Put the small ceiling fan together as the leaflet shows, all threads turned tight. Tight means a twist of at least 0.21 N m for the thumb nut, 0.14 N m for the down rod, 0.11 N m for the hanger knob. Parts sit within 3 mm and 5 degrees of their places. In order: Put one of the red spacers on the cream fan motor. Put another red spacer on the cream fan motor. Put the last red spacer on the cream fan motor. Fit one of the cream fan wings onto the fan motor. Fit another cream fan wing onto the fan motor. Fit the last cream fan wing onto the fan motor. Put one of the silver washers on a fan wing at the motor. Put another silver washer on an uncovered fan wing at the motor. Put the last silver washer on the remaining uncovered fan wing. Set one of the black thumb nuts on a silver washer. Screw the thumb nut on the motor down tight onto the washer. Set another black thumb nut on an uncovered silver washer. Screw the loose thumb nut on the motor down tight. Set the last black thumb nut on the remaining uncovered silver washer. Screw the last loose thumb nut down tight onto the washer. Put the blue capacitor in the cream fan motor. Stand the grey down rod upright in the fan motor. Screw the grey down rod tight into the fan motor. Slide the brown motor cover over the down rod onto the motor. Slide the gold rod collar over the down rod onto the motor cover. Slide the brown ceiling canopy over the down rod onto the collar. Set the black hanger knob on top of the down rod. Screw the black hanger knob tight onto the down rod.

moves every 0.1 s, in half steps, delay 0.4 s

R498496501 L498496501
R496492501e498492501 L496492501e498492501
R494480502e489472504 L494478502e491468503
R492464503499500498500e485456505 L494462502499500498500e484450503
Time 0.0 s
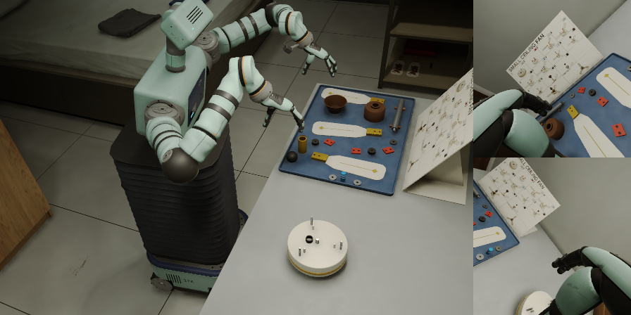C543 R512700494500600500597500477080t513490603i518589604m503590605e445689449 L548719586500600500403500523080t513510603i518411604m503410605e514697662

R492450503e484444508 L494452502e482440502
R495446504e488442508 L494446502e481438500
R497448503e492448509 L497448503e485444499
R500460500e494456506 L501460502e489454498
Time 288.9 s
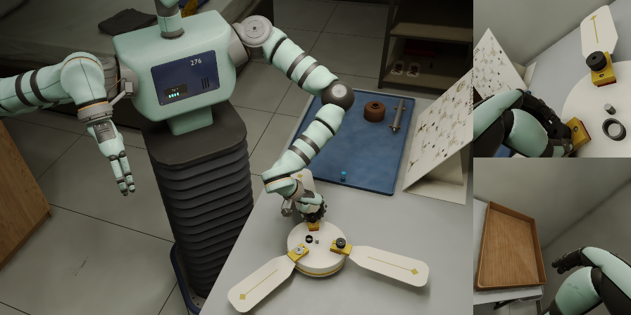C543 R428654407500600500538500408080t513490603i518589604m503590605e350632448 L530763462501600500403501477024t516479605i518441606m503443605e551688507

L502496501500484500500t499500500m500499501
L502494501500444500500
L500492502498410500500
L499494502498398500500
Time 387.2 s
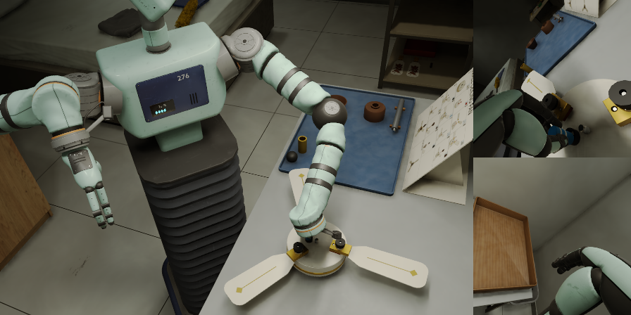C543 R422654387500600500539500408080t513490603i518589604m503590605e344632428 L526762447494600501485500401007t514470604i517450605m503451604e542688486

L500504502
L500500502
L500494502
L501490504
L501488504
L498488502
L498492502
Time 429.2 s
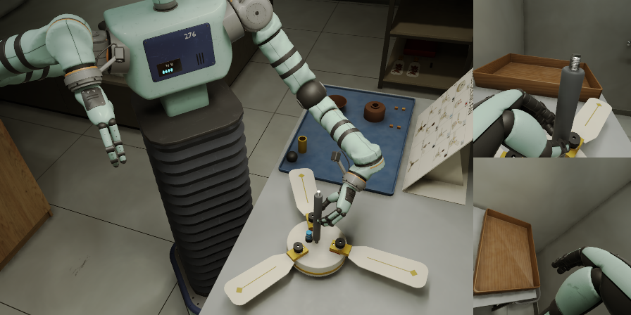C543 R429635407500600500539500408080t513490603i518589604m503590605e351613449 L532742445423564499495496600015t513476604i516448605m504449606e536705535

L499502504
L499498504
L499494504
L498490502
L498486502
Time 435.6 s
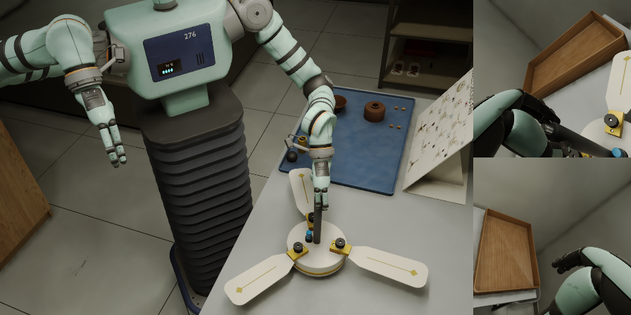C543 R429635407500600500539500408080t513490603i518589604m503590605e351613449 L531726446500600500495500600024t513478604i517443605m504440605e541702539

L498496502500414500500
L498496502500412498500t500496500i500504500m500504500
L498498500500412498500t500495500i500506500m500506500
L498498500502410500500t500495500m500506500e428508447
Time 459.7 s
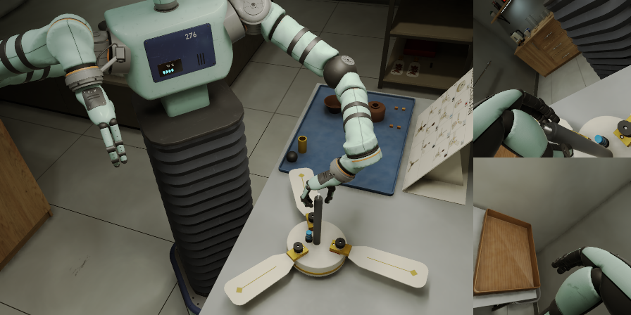C543 R429635407500600500539500408080t513490603i518589604m503590605e351613449 L531727446501600501597499525030t513482604i518440605m504439605e556675523

L498496502498410500500e504512526
L497496503498410500500
L498498500498404500500t500499500
L500496500498400498500t500495500i500504500m500506500
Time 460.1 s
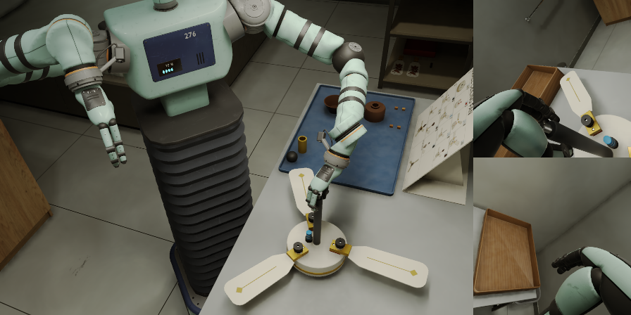C543 R429635407500600500539500408080t513490603i518589604m503590605e351613449 L531727446501600501552499585030t513482604i518440605m504439605e562673535

L498496500500398498500m500509500
L500498502500396500500i500504500m500504500
L500498502500398498500t500496500i500505500m500504500
L498496502502430498500m500503500
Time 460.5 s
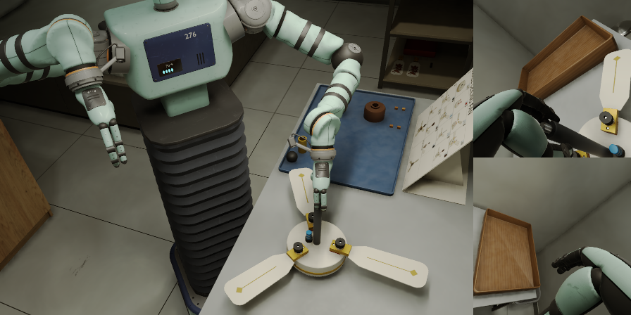C543 R429635407500600500539500408080t513490603i518589604m503590605e351613449 L531727446499600501485499599029t513482604i518440605m504440605e559680536

L498496502502476498500t500499500i500505500
L498500502502528498500t500494499i500504499m500500499
L499500504500572500500t501485495i499509497m500503498
L501500506500596500500t502477491i499514494m500506497
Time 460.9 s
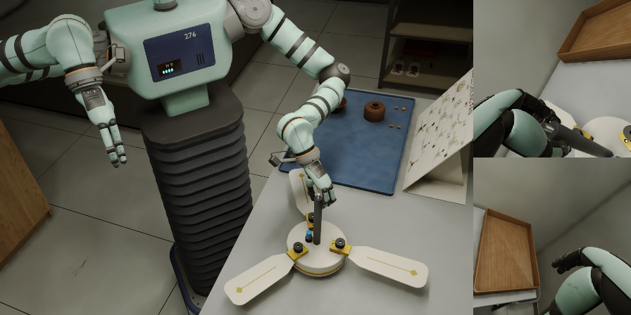C543 R429635407500600500539500408080t513490603i518589604m503590605e351613449 L531727446499600499422500562019t513477604i518445605m504446605e548691527

L501500504500602500500
L500498502500602500500t502479492i499516494m501508497
L500498502500600502500
L500500502500594502500
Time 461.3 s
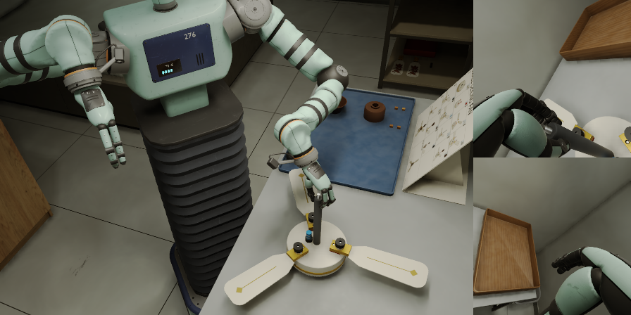C543 R429635407500600500539500408080t513490603i518589604m503590605e351613449 L531727446500600500444500583015t513474604i518446605m503447604e555684533

L500498502500588500500
L500498502500590500500
L500498502500596502500
L500498502500602502500
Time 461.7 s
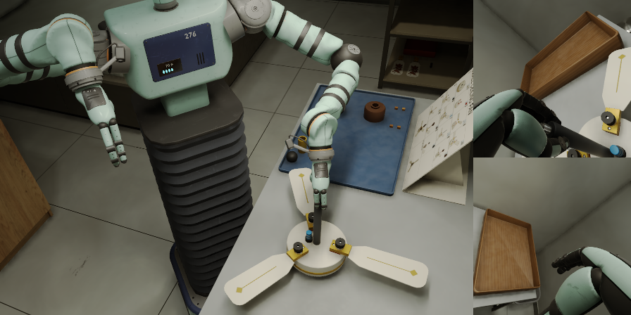C543 R429635407500600500539500408080t513490603i518589604m503590605e351613449 L531728446500600501516499599014t513474604i517446605m504447604e562674537

L500498502500604502500
L498498500500602500500
L498498502500602500500
L498498502500602500500
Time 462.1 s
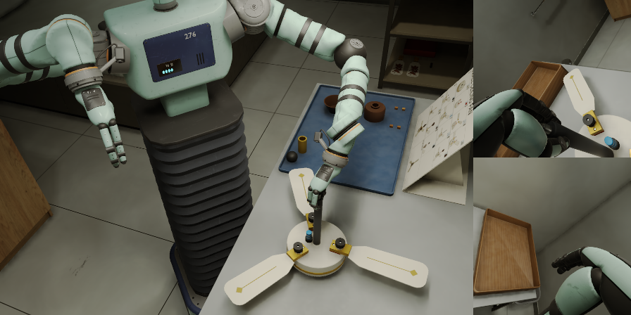C543 R429635407500600500539500408080t513490603i518589604m503590605e351613449 L531728446501600500576499564014t514474604i517446605m504447604e560672528

L497498503502602498500t500481493i500514495m500507498
L497498503502602498500t500491497i500507498m500503499
L498498502500602498500t500500499i500499500m500499500
L499498504500572498500t500501500
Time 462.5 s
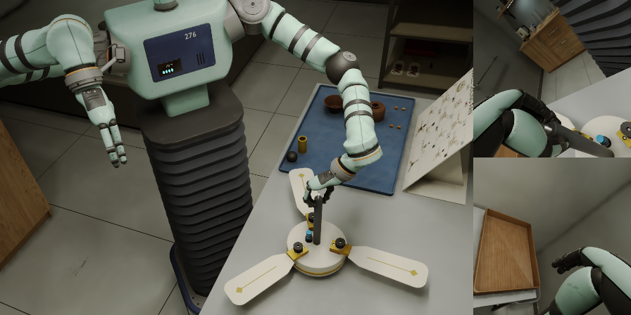C543 R429635407500600500539500408080t513490603i518589604m503590605e351613449 L531728446499600499600501492014t514474604i517446605m504448604e549671510

L499498504502530498500t500501500i500498500m500498500
L499498504t499501500i500498500m500497500
Lt499503500i500496500m500496500
Lt499505500i500496500m500495500
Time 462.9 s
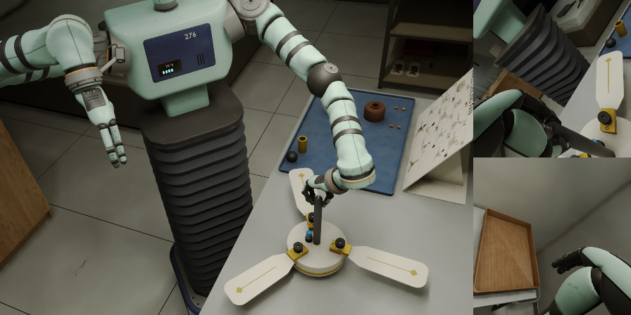C543 R429635407500600500539500408080t513490603i518589604m503590605e351613449 L531728446499600499568500427017t515475604i517445605m503447605e536668496

Lt498505500m500495500
L499496504500492498500
L499496504500454498500
L501496504500414500500
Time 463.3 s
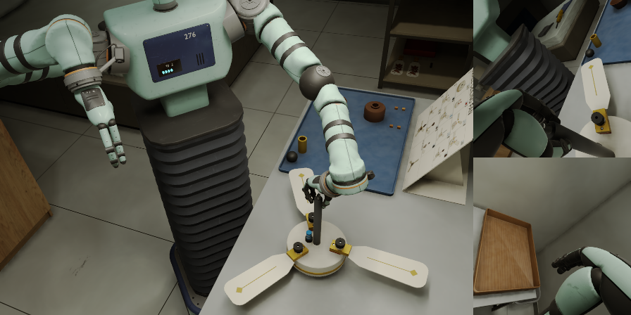C543 R429635407500600500539500408080t513490603i518589604m503590605e351613449 L531728446499600500563500422022t514478604i517442605m503444605e534667495

L503496505498396500500
L503496505498392500500e575516586
L503496505498392502500
L503496503498392502500
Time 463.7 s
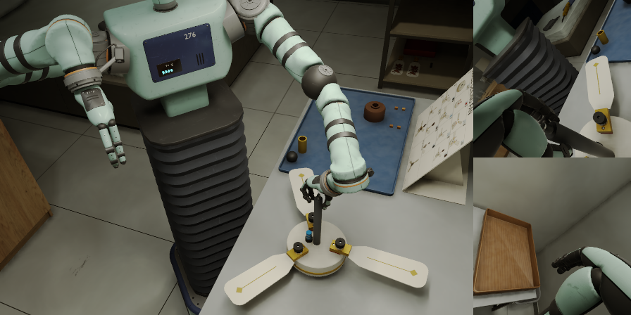C543 R428636407500600500539500408080t513490603i518589604m503590605e351613449 L531728446501600500579499439030t513482604i517440605m503440605e541669501

L500496502498392502500
L498496502498392500500
L498496502498394500500
L498496502496398501500t500498500i500502500m500502500
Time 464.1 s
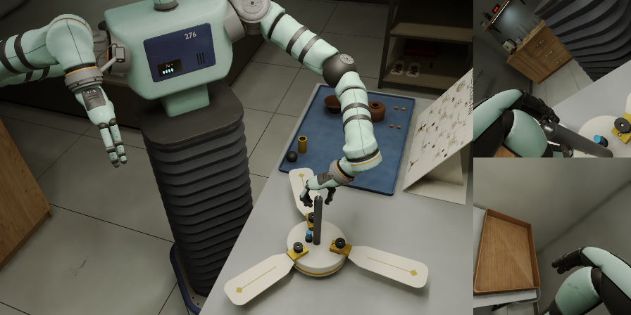C543 R429635407500600500539500408080t513490603i518589604m503590605e351613449 L531728446501600501599499515030t512482604i517440605m503439605e556672520

L497498503496406501500t500492500i500504500m500507500
L497498503498410502500t500490500m500509500
L498496500498406502500t500496500i500504500m500504500
L500496500498408500500t500497500i500499500m500498500
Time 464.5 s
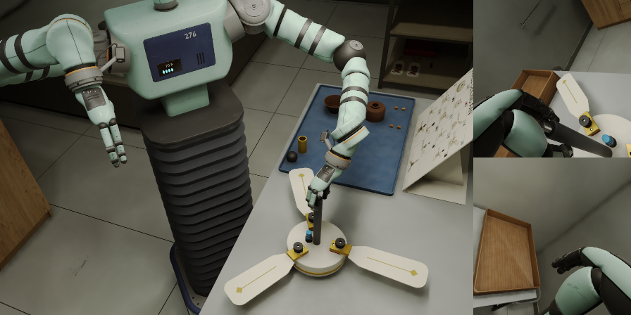C543 R429635407500600500539500408080t513490603i518589604m503590605e351613449 L532728446501600501557498582030t512482604i517440605m503439605e563670534

L500496500498442498500t500501500i500501500m500501500
L500496502500488498500t501492498i500506499m500503500
L500498502500540500500t502483494i500512496m500507498
L500500502500578500500t502481493i500513496m500507497
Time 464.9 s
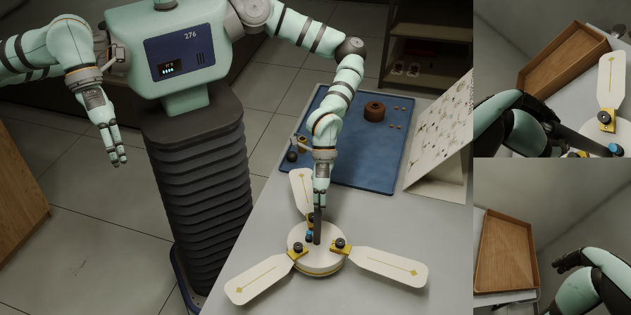C543 R429635407500600500539500408080t513490603i518589604m503590605e351613449 L531728446499600501491499600018t512475604i517443605m503445605e561675535

L501500504500588500500t502485495i500510497m500505498
L500498502500586500500t502483494i499511496m501505498e508472488
L500498500500586500500t502482493i499513496m501506498
L500500500500590500500t502480492i499514495
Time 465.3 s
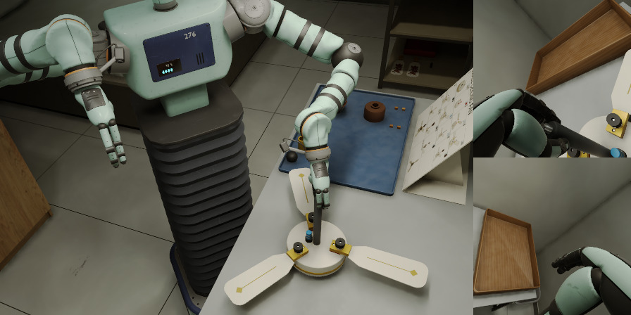C543 R429635407500600500539500408080t513490603i518589604m503590605e351613449 L531728446500600500496500600015t513474604i518445605m503447605e563672536

L500500502500596500500
L498498502500600500500
L498498502500602500500
L498498502502602500500
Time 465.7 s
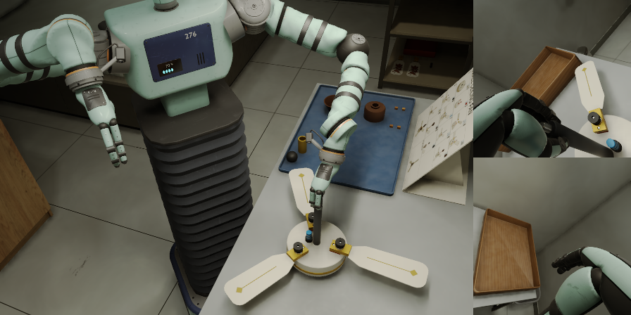C543 R429635407500600500539500408080t513490603i518589604m503590605e351613449 L531728446501600500559500581014t513473603i517445605m504447605e563669532

L497498503502602500500
L497498503500602498500
L497498505500602498500
L497498505502602498500
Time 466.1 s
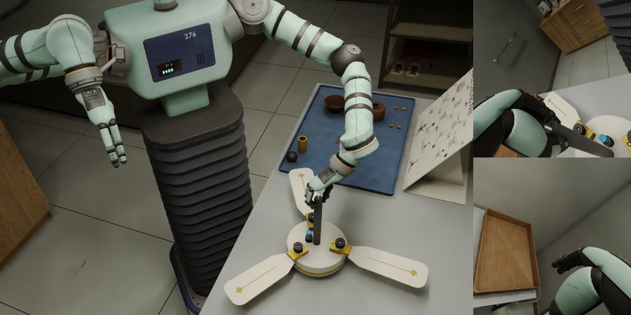C543 R429635407500600500539500408080t513490603i518589604m503590605e351613449 L532728446500600499598500519014t513473603i517445605m504447605e555670517

L497500505501602496500
L497498505501602496500t501485495i500510497m500505498
L499498506501602496500t500495498i500503499m500501499
L499498506500596498500t499500500i500499500m500499500
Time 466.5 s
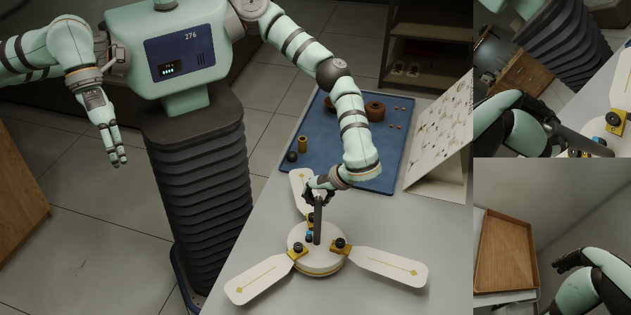C543 R429635407500600500539500408080t513490603i518589604m503590605e351613449 L531728446499600499584501445014t513473604i517445605m504447605e539668499

L501498506500560498500t500501500i500498500m500498500e492498494
Lt500501500i500498500m500497500
Lt500501500i500497500m500497500
Lt499505500i500496500m500495500
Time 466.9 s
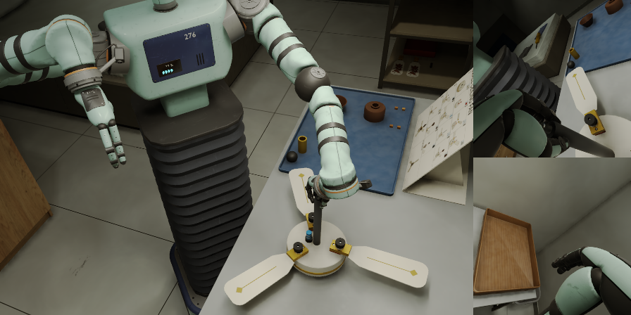C543 R428635407500600500539500408080t513490603i518589604m503590605e351613449 L531728446499600500523500403016t513475604i517445605m503447604e530667492

Lt499506500m500495500
hold
L499496504500476500500i500499501m500498501
L499496504500434500500t500501501
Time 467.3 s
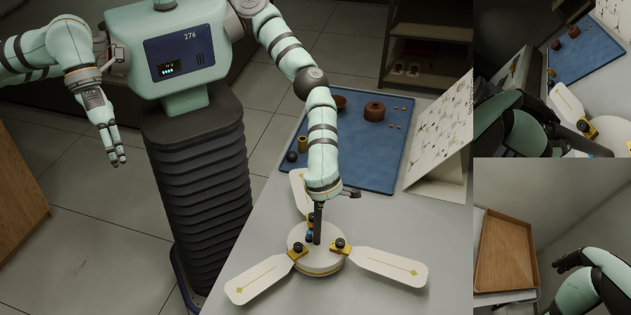C543 R429635407500600500539500408080t513490603i518589604m503590605e351613449 L531728446500600500505500400021t513477604i517442605m503444604e530666492

L501496504500404500500
L501496504500394500500
L501496506500392500500
L503496505498392500500
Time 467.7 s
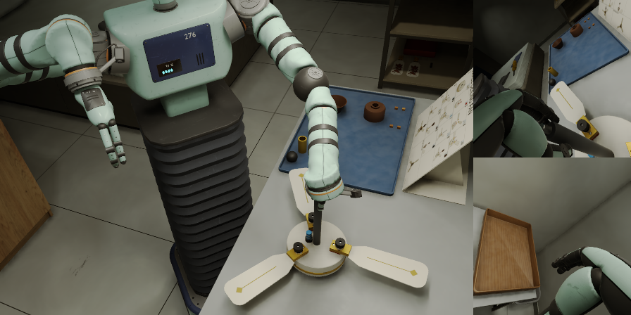C543 R428635407500600500539500408080t513490603i518589604m503590605e351613449 L531728446500600500520500402030t512482604i517439605m503440605e530666492

L503496505498392500500
L501496504498394502500e573508586
L499496504498394502500
L499496504498392500500
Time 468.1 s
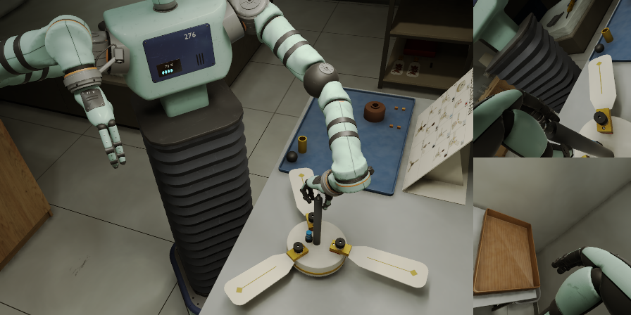C543 R429635407500600500539500408080t513490603i518589604m503590605e351613449 L531728446501600500584499446030t512483605i517439606m503440605e544668503

L498496502498392500500t500493500i500506500m500505500
L498498502498392500500
L498498502498400500500t500493500i500507500m500506500
L497496503496410501500t500494500i500501500m500506500
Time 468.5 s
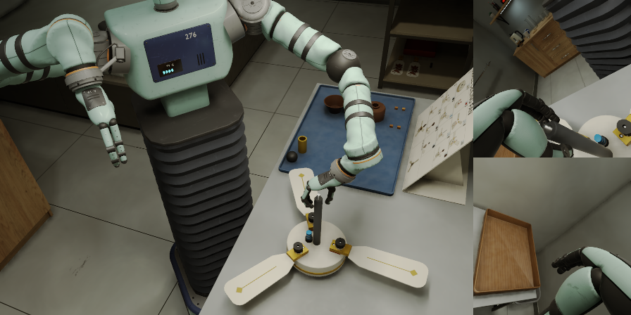C543 R429635407500600500539500408080t513490603i518589604m503590605e351613449 L531728446501600501597499525030t512482605i517439606m503440605e559669522

L497496503496436501500t500496499i500505499m500501500
Lt501489496i500510497m500502498
L498498502500514502500t502484494i499513496m500503498
L498498502500552500500t502491497i499507498m500501499
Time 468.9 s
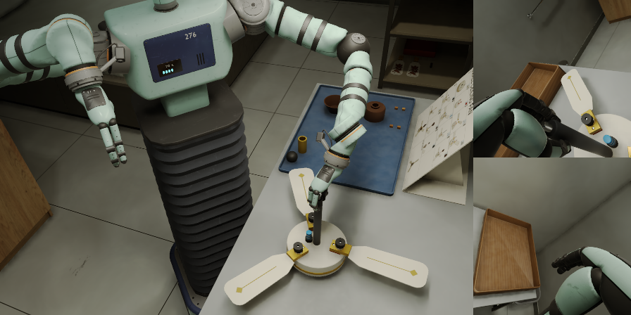C543 R429635407500600500539500408080t513490603i518589604m503590605e351613449 L532728446501600501551498586019t513476605i518443606m503445606e565664533

L498498502500578500500t502488496i499510497m500502499
L498498502500594500500t503483494i500514495m500504498
L498498502500602500500t502480492i500517494m500505498
L497498503500604500500t503477490i499519493m501506498
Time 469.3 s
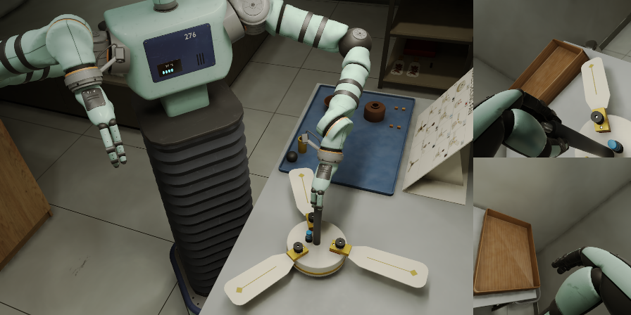C543 R429635407500600500539500408080t513490603i518589604m503590605e351613449 L531728446500600501543499590015t512473604i518445606m503447605e565663532

L497498503500604500500t504475489i499520492m501507497
L497500505500604500500
L497500505500604500500t502476489i499520492m500506498
L497500507502604498500t500477490i497519493m500505498
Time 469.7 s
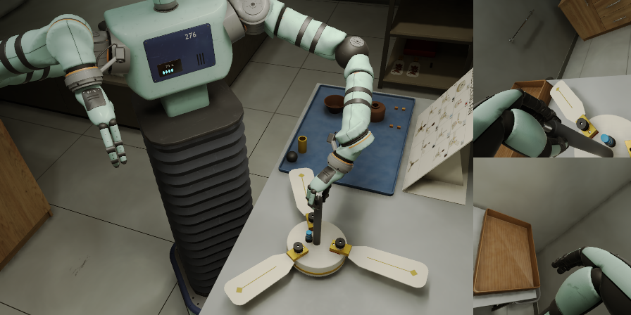C543 R429635407500600500539500408080t513490603i518589604m503590605e351613449 L532728446500600500592499540014t512473604i518445605m503447604e558668521

L498500509501606496500
L500500508499606496500t496479491i499519493m501502499
L504500507499604496500t493481492i500518494m501500500
L506500507501604496500t489482493i500519493
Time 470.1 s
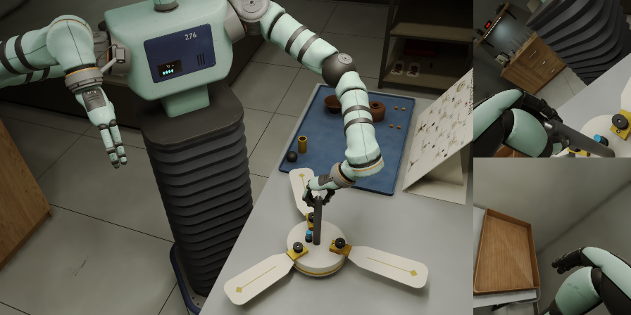C543 R429636407500600500539500408080t513490603i518589604m503590605e351613449 L531728445499600499593501463012t517472604i519445605m503449604e544667502

L508500506501606496500t495492497i500510497
L507498503500606498500t498502500i500501500m500499500e500494500
L504498501500582498500t498503501i501501500e509490502
L502498502500540498500t497503501i500500499m499497501
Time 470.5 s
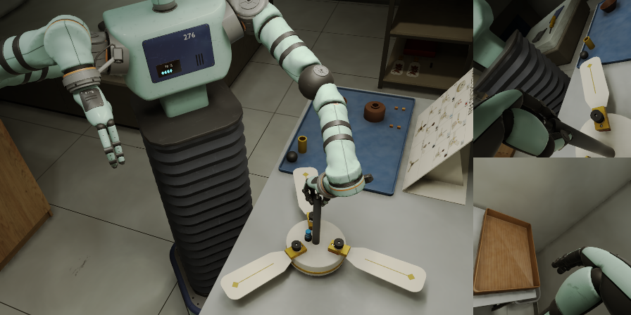C543 R428635407500600500539500408080t513490603i518589604m503590605e351613449 L530728446499600499540500408010t523470603i517444606m503451603e530666492

Lt498502500i500499499m500496500
Lt499503500i500499500m500496501
Lt496507501i501497500m500491501
Lt494508501m501491502
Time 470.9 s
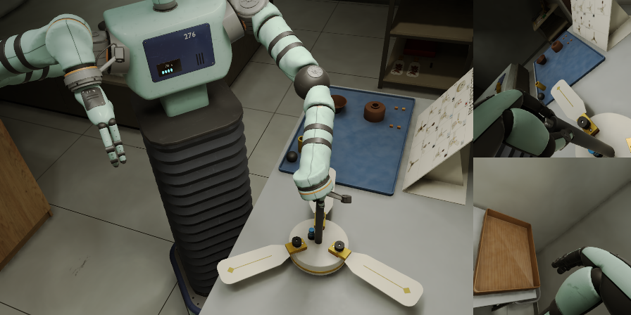C543 R429635407500600500539500408080t513490603i518589604m503590605e351613449 L531728446500600500475500403013t523472603i516441606m503451603e532665493

Lt493506501m501494501
Lt495504501i501501500
L501494506t496502500
L504492507i500502500
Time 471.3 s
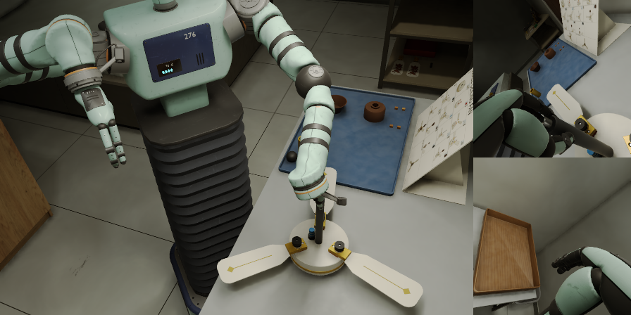C543 R429635407500600500539500408080t513490603i518589604m503590605e351613449 L531728446500600500474500404023t520476604i517438606m502444604e532665493

L506492507
L508494506t499498500i500503499m500501500
L505496505500498500500t500493500i500506499m500506500
L501498504500496500500t500490500i500505500m500510500
